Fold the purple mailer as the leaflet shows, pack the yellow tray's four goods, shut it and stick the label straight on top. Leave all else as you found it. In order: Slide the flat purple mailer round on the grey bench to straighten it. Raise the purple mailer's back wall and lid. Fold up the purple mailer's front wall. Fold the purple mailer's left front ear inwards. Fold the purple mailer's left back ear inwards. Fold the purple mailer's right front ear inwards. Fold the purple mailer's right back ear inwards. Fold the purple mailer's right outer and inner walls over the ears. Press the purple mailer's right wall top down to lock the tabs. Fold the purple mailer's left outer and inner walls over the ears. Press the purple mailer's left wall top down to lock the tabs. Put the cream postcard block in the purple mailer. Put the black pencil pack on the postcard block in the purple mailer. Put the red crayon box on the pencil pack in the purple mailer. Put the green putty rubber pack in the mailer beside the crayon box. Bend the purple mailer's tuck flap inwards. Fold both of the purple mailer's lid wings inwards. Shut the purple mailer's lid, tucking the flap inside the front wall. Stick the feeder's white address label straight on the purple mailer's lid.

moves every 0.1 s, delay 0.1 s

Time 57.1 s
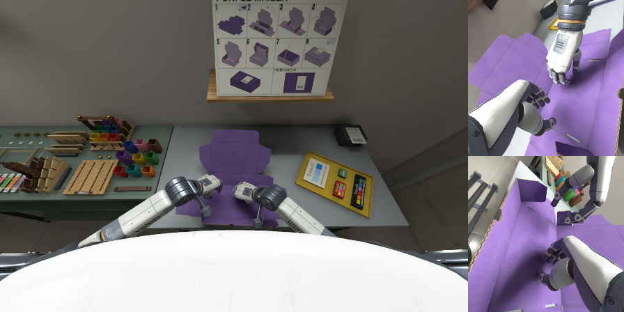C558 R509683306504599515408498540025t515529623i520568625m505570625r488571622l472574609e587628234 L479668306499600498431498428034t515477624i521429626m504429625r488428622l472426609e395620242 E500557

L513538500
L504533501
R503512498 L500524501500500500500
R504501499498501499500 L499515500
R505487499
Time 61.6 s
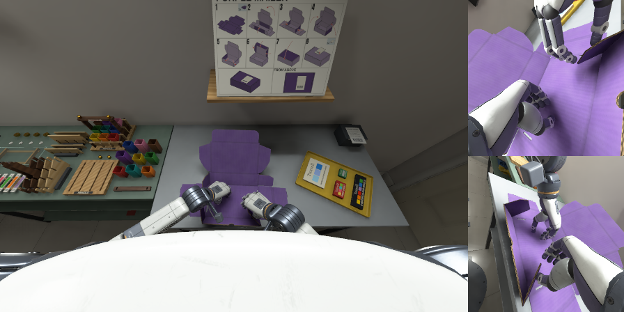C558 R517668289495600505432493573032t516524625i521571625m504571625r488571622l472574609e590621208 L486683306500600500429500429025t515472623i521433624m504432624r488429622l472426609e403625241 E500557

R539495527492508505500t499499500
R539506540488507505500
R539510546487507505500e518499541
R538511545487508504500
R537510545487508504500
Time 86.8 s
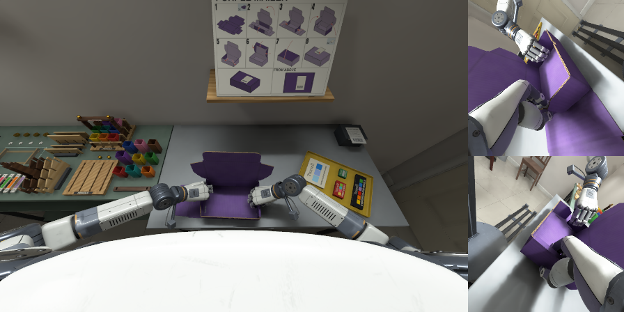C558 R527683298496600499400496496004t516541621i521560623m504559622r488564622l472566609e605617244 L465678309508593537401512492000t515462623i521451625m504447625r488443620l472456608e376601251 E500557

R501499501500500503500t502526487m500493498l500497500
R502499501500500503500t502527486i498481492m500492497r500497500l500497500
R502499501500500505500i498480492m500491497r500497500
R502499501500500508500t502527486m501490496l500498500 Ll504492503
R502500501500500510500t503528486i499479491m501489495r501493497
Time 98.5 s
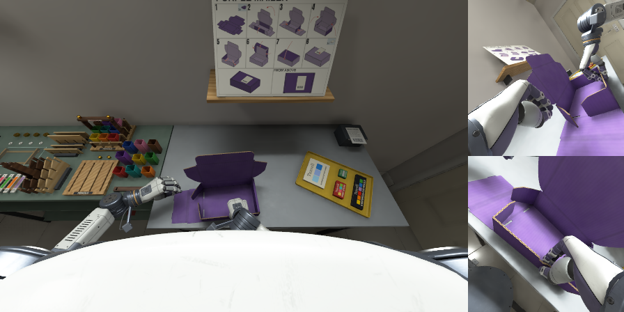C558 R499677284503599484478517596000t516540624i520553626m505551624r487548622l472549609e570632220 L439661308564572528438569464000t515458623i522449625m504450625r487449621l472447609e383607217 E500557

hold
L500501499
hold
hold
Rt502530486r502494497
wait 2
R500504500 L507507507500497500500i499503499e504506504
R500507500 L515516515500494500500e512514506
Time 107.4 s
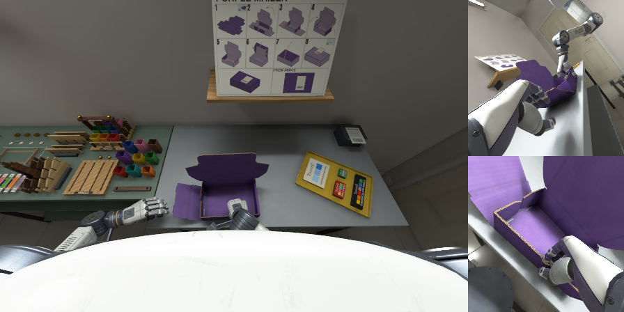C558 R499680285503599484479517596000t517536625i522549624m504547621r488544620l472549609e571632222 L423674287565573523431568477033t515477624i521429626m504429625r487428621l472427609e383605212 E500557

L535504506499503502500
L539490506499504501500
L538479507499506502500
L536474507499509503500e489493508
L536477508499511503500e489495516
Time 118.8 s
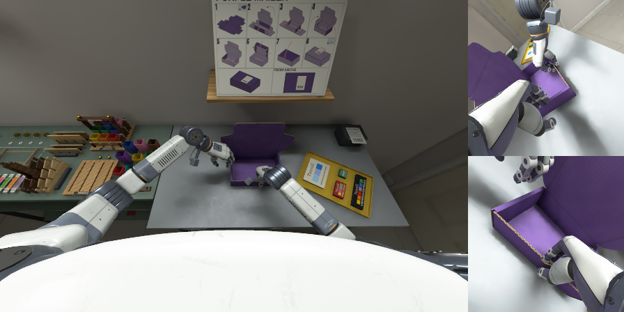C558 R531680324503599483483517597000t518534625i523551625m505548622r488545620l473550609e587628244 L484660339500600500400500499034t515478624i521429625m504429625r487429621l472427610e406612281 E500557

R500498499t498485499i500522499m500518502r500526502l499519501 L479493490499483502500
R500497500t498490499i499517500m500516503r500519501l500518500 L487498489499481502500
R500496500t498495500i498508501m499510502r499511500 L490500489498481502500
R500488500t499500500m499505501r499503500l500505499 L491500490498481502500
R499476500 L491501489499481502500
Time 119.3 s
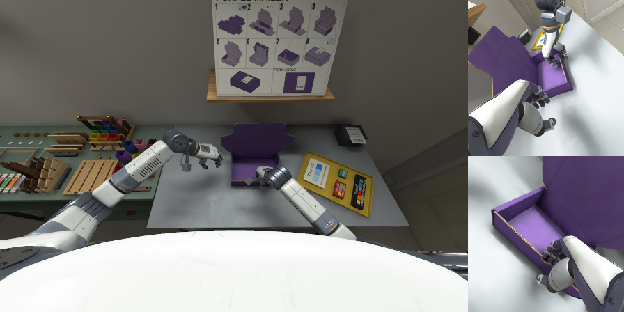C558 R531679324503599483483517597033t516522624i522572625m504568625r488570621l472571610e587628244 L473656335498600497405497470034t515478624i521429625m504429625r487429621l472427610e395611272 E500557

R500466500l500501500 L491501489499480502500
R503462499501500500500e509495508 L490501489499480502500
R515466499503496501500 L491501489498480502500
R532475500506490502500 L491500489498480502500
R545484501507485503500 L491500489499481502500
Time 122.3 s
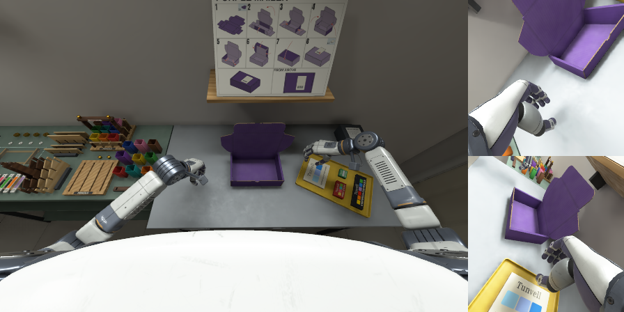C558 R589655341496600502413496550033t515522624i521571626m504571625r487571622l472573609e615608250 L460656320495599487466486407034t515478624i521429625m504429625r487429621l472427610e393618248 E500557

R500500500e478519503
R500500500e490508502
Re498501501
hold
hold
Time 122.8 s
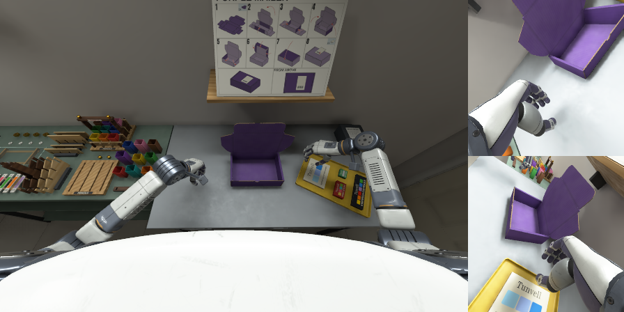C558 R589655341497600502413496550033t515522624i521571626m504571625r487571622l472573609e607615251 L460656320495599487466486407034t515478624i521429625m504429625r487429621l472427610e393618248 E500557

R500500500 B500497500
B500486502
B500471504
B500461505
B500461504
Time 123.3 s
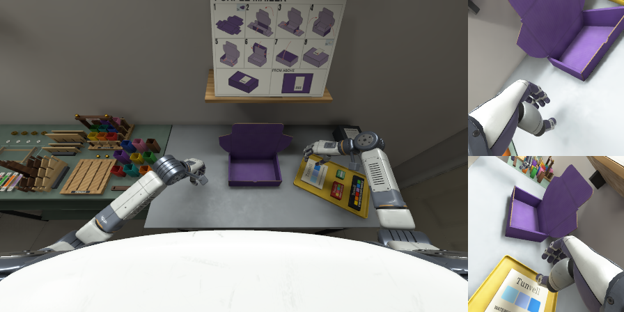C558 R590655341498600502413497550033t515522624i521571626m504571625r487571622l472573609e609615250 L461657320496599487466486407034t515478624i521429625m504429625r487429621l472427610e396618248 E500557

B500471503
B500488501
hold
hold
hold
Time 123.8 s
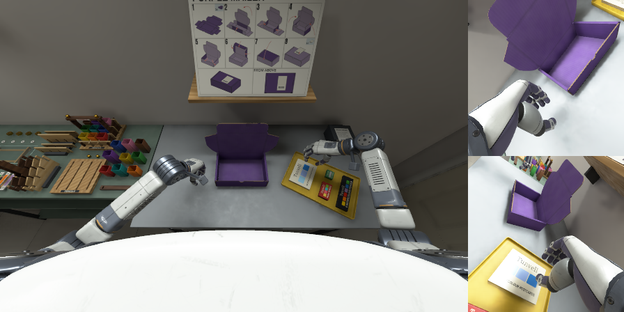C558 R589655341496600502413496549033t515522624i521571626m504571625r487571622l472573609e605615251 L460656320495599487466486407034t515478624i521429625m504429625r487429621l472427610e392618248 E500557

hold
hold
hold
hold
hold
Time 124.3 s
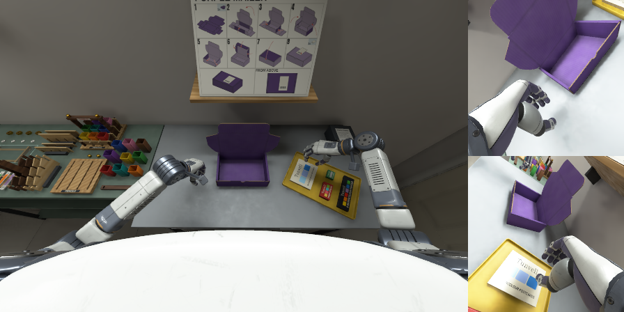C558 R589655341497600502413496549033t515522624i521571626m504571625r487571622l472573609e606615251 L460656320495599487466486407034t515478624i521429625m504429625r487429621l472427610e392618248 E500557

hold
hold
R501500500
Re501502500 Le500503501
Re502505500 L499499500e499506502
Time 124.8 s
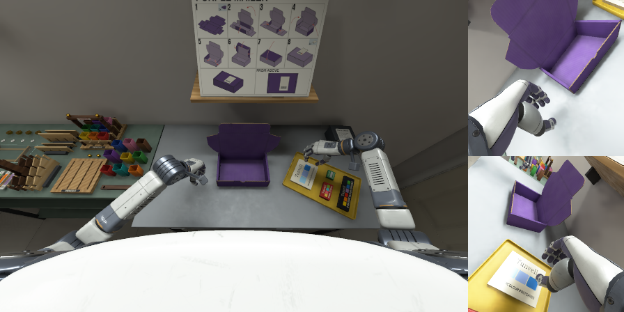C558 R589655341497600502413496549033t515522624i521571626m504571625r487571622l472573609e606615251 L460656320495599487466486407034t515478624i521429625m504429625r487429621l472427610e393618248 E500557

Re503508501 Le499509504
Re503510501 Le499511505
Re504512502 Le499514506
R501499500e505513502 Le499515507
Re505515503 Le499517508
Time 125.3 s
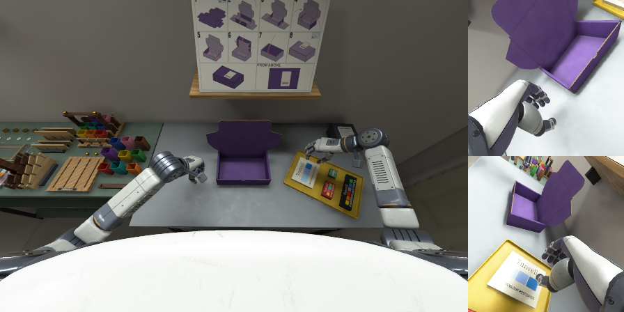C558 R589650341497600502413496549033t515522624i521571626m504571625r487571622l472573609e608614251 L460651320495599487466486407034t515478624i521429625m504429625r487429621l472427610e393617250 E500557

Re505516503 Le500518509
Re505516503 Le500519510
Re505516504 Le501519511
Re505516504 Le501519511
Re505516505 Le501519512
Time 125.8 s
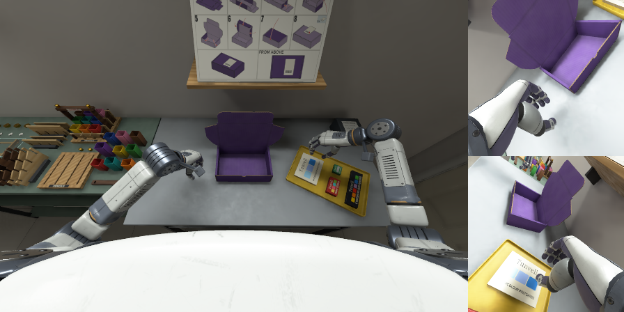C558 R589639341497600502413496550033t515522624i521571626m504571625r487571622l472573609e610611252 L460640320495599487466486407034t515478624i521429625m504429625r487429621l472427610e392616255 E500557

Re505515505 Le501518512
Re504514505 L500500500e502517511
R500500500e503512504 Le502515510
Re503510503 L500500500e502512508
R500501500e502508503 L500501500e501509507
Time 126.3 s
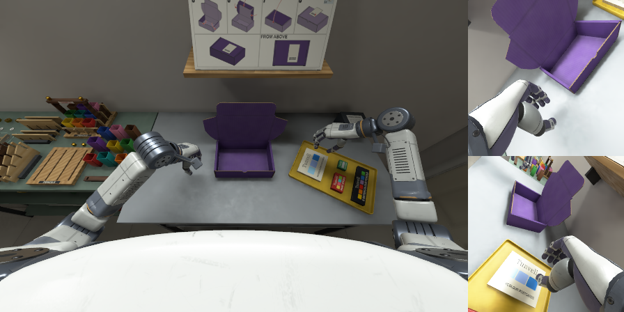C558 R589628340497600502413496549033t515522624i521571626m504571625r487571622l472573609e613609255 L460629320495599487466486407034t515478624i521429625m504429625r487429621l472427610e393615260 E500557

Re501506502 Le501507505
hold
hold
hold
hold
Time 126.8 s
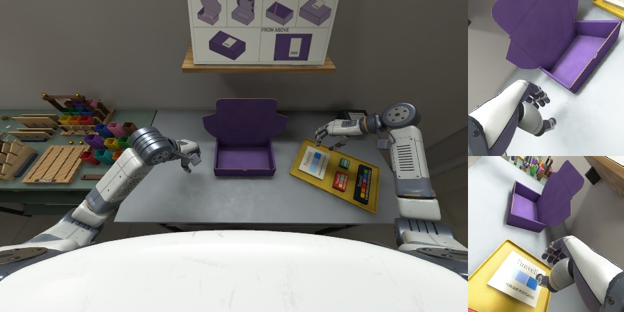C558 R589625341497600502413496550033t515522624i521571626m504571625r487571622l472573609e613608256 L460626320495599487466486407034t515478624i521429625m504429625r487429621l472427610e394614262 E500557

Ri500502500
Rt499489502i500515500m500508501r500503500
Rt498469499i500534495m500521500r500516500l499508499
Rt499454490i500549486m500546491r500532497l499520497
Rt499456483i499543482m500550484r500549486l495541484
Rt499471484r500543482l496539480
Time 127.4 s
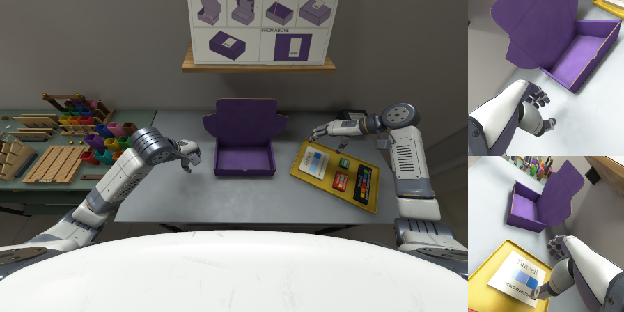C558 R589625341497600502413496550096t514485621i522613618m504605622r487595621l471588608e613608256 L460626320495599487466486407034t515478624i521429625m504429625r487429621l472427610e394614262 E500557

Rt501486489i500510493m500516490l500525483
Rl502510491
Rl501506493
R500503499t501505505i500490508m501490508r500491508l502495505 L502500500
R502512498t500513510i500487510m501488510r500488510l502495505 L505501500500501500500
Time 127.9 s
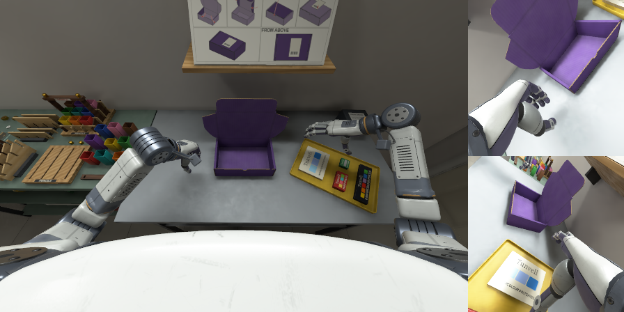C558 R589625341497600502413496549096t515464607i521629608m504629609r487630604l470623586e613608256 L460626320495599487466486407034t515478624i521429625m504429625r487429621l472427610e394614262 E500557

R504521496500501500500i500487510m500488509r500489509l502490509 L507501500
R504528496t500510506i500495504m500495504r500495504
R503529497i500496503m500496503r500496503
R501525499t500499500i500497501m500499500
R500518500t500492495i500498501m500498501
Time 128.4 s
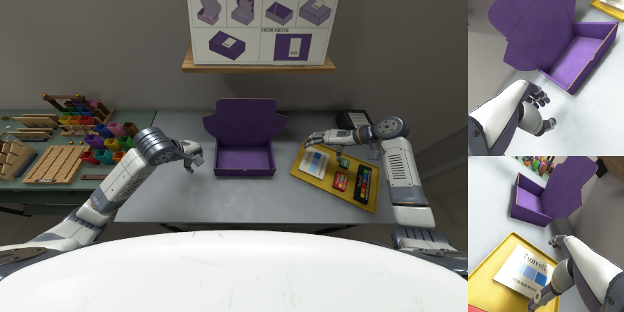C558 R591637339497600502414496550096t515479618i521615619m504616620r487617616l473609599e612611251 L462627320495599487465486407034t515478624i521429625m504429625r487429621l472427610e395615263 E500557

R500509500t500498499
Rt500505502i500499500m499500500
Rt500514506i500493503m500497501
R500500500t501500500i500501500m500501500
Rt501500500i500502499m501500500
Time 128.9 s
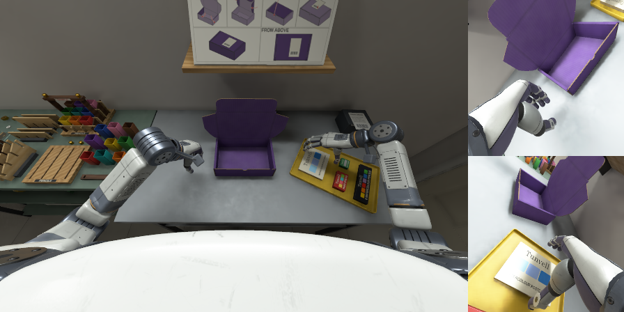C558 R591641339497600502414496550096t515483620i521610621m504614621r487616616l473609599e611612250 L462627320495599487465486407034t515478624i521429625m504429625r487429621l472427610e395615263 E500557

R500508501t500495498i500504498m500501500
R501517501t500499500
R501522501t499500500
R501521502
R500519501
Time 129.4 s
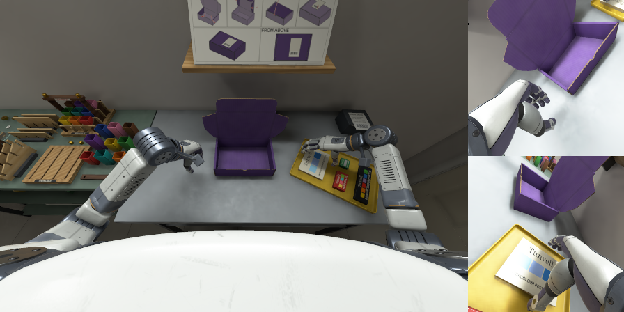C558 R591647339497600502414496550096t515479618i521614619m504615621r487616616l473609599e610613250 L462627320495599487465486407034t515478624i521429625m504429625r487429621l472427610e395615263 E500557

R499517500
R500511500
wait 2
R500500500
hold
Rt500505503i500496503m500495503r500495503l499492505
hold
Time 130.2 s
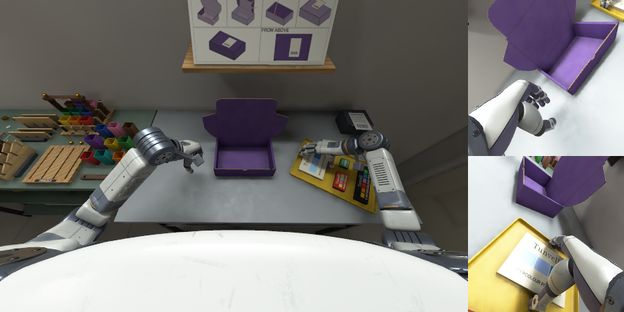C558 R591653340497600502414496550096t515480618i521614619m504615621r487616616l473609599e608614250 L462627320495599487465486407034t515478624i521429625m504429625r487429621l472427610e395615263 E500557

Rt500505503i500494503m500495503r500495503l499494504
Rt500505502i500493503m500495502r500495503l500495503
Rt500505502i500494503m500495502r500495502l500495502
Rt500506502m500495501r500495501l500496502
Ri500501500m500496501r500495500
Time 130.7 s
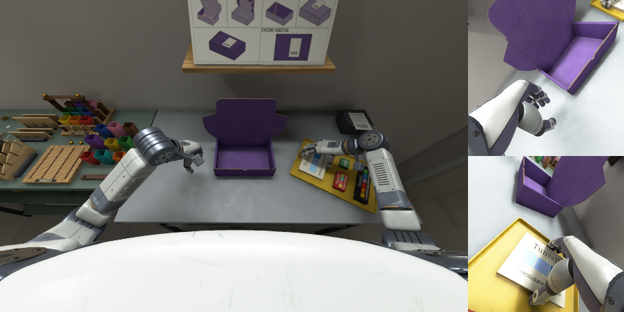C558 R591653340497600502414496550096t515486622i521607624m504607625r487608621l473596606e608614250 L462627320495599487465486407034t515478624i521429625m504429625r487429621l472427610e395615263 E500557

Rt501500500m500499500r500494500l500491502
Rt500506501i500496501m500499500r500498501l500505498
Rt500513503i500493502m500497500r500497501
Rt500519504i500491503m500495501r500496501
hold
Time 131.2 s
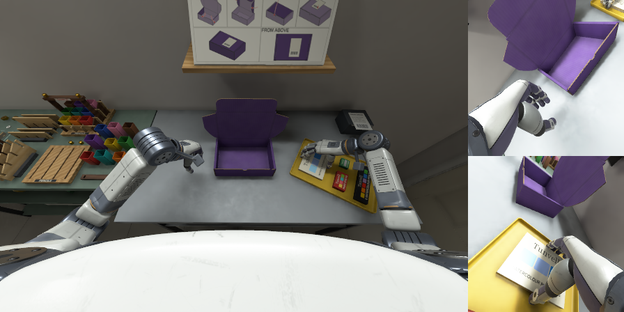C558 R591653340497600502414496550096t515487622i521605624m504605625r487604621l472598606e608614250 L462627320495599487465486407034t515478624i521429625m504429625r487429621l472427610e395615263 E500557

Rt500522505i500487503m500491500l500498501
Rm500491500
Ri500488503
Ri500490503
hold
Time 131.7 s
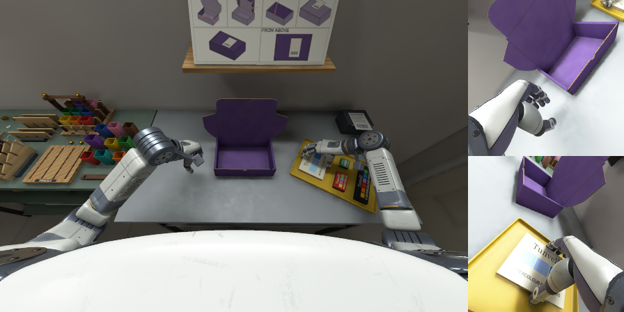C558 R591653340497600502414497550096t515486623i521604625m504603625r487603621l473597606e608614250 L462627320495599487465486407034t515478624i521429625m504429625r487429621l472427610e395615263 E500557

hold
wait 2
R500500500
R500494500
R500486500
R500475500500501501500
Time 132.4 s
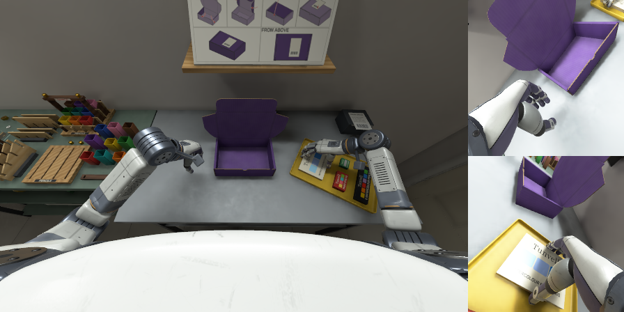C558 R591651339497600502414496550096t515487623i521604625m504603625r487603621l473597606e608614250 L462627320495599487465486407034t515478624i521429625m504429625r487429621l472427610e395615263 E500557

R500467500500504501500
R500462500500510500500e505497498
R497461499500515500500
R490467497500518500500
R481476495500518500500
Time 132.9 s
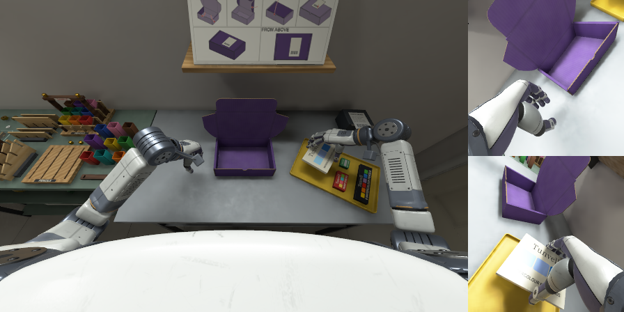C558 R590633339497600503423496564096t515487623i521604625m504603625r487603621l473597606e611612249 L462626320495599487465486407034t515478624i521429625m504429625r487429621l472427610e395615263 E500557

R471486492500519500500
R462493490500519500500
R457498489500518501500e478518491
R454498491500518501500e474520496
R451499494499518500500e470520504
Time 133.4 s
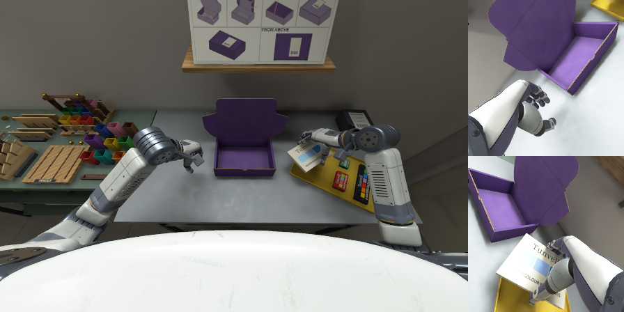C558 R573628335498600503448496585096t515487623i521604625m504603625r487603621l473597606e605617244 L462626320495599487465486407034t515478624i521429625m504429625r487429621l472427610e395615263 E500557

R448500497499517500500e466519510
R446501501500515500500e462518515
R446502505500513500500
R446502507500512500500
R448502508500511500500
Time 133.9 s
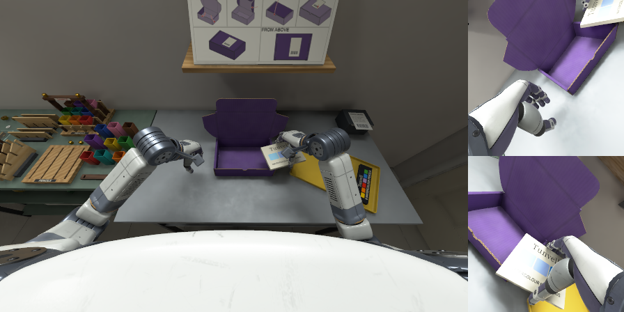C558 R545629335499600503474497596096t515487623i521604625m504603625r487603621l473597606e587627249 L462626320495599487465486407034t515478624i521429625m504429625r487429621l472427610e395615263 E500557

R447502508500511500500e459507521
R447502508500511500500e472500526
R449502507500511500500e485493532
R454503507500510500500t499522505i499490503m501492501r501496501e490490534
R463502506501508500500e490491529
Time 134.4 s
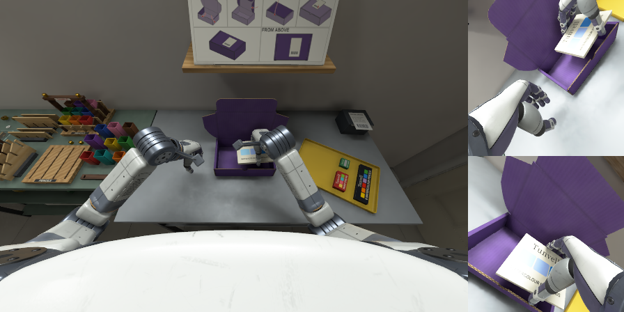C558 R518630339500600503494497600096t515487623i521604625m504603625r487603621l473597606e570629263 L462626320495599487465486407034t515478624i521429625m504429625r487429621l472427610e395615263 E500557

R475501504500506500500e492493520
R488500501500503501500e496496510
R496500499500501501500t501512502i500495501m500497500r500499500
Rt501505500i500497500l500499500
R501500500t500488497i501507498m499497499r499497499l500496502
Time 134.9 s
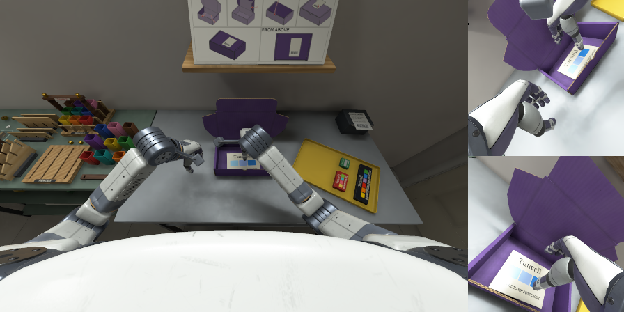C558 R509630340500600504501496600069t515509628i520591628m505595626r488599622l473597606e567626272 L462626320495599487465486407034t515478624i521429625m504429625r487429621l472427610e395615263 E500557

Rm499496499l500495502
Rt500490497i501510497m500496499r500496500l499495502
Rt500499499m500495500r500495500
Rt500503499i500505498m500495500r500495500l500494501
R500499500t500489498i500512496m500517500r500510500l500515493
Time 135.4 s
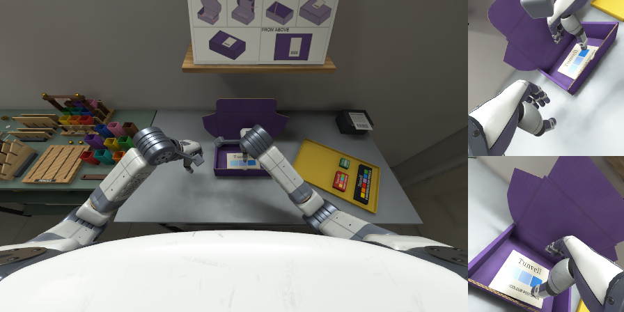C558 R510630340500600504501496600078t515499625i521595627m504589625r487593622l472589609e567626271 L462626320495599487465486407034t515478624i521429625m504429625r487429621l472427610e395615263 E500557

R500496500t500481494i500518493m500526495r500518497l499524487e503497505
R500495500t500481494m500523495r500518496e505496508
R500497500i500514494m500511496r500512495e503497505
R500499500t500496498i501511495l499506496
Rl500504497
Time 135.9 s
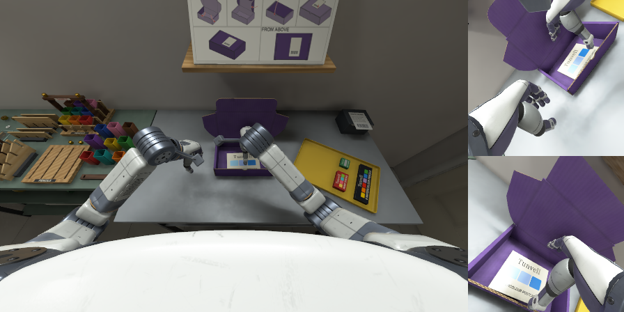C558 R510629340500600504501496600096t515480618i521610622m504614621r487613617l472609599e568625273 L462626320495599487465486407034t515478624i521429625m504429625r487429621l472427610e395615263 E500557

Rl500503497
Rt500503502i500495502m500496502r500498502l500496503
R500503500t500512506i500479506m500488505r500490505l500485509
R500506500m500488504r500489505
R500509500t500512504m500489503r500489503
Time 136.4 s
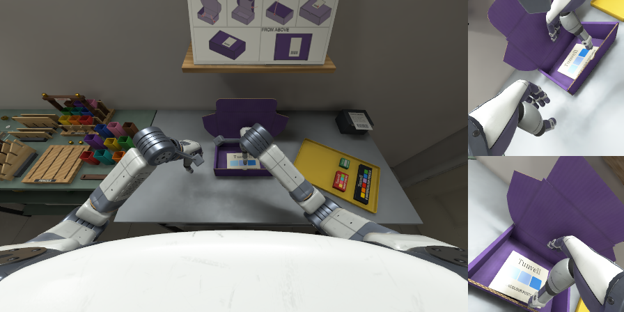C558 R509630340500600504501496600096t515485622i521601625m504607624r487609620l472602604e568625273 L462626320495599487465486407034t515478624i521429625m504429625r487429621l472427610e395615263 E500557

R500509500t500511502i500497500m500488501r500488501l500499501
R501509500i500498499m500495500r500490500l500499501
R500509500t500503500m500496500r500495500l500498501
R499511500499500500500t500503500m500497500r500497500
R497514499496500500500t501500500i500499500m500499500
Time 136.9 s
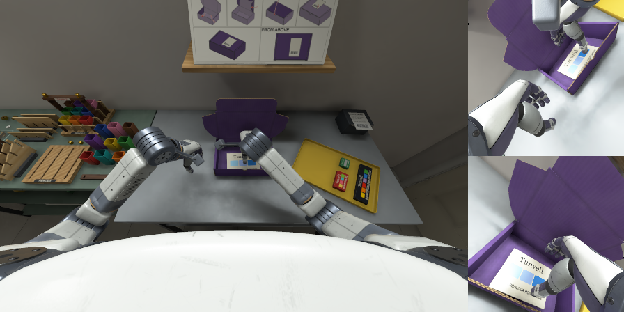C558 R510634340500600504501496600081t515498625i521593625m504596626r487595622l473596607e569625271 L462626320495599487465486407034t515478624i521429625m504429625r487429621l472427610e395615263 E500557

R496516499495500500500t500506501i500496501m500498500r500499500
R496516500495500500500t500499500i500499501m500500499e501498504
R496516500495500500500t500505501i500497501m500498500e507495509
R497515500495500500500t500511500i499495500m500497500e506495507
R497513496t500516500i499492500m500496500e502499500
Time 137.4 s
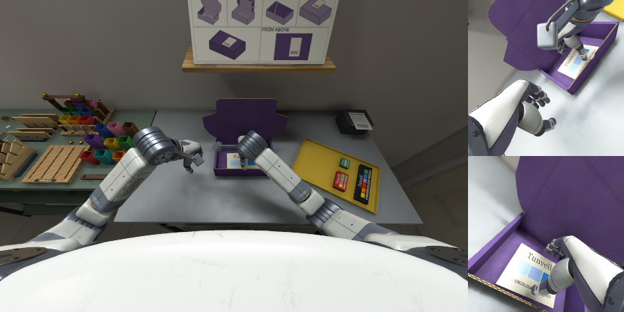C558 R508642340500600495501505600074t515502626i521590626m504593625r487593622l473595607e570625272 L462626320495599487465486407034t515478624i521429625m504429625r487429621l472427610e395615263 E500557

R497511492
R498509492t500490499i500507500m500502500
R499507495
R500507498
R500508500
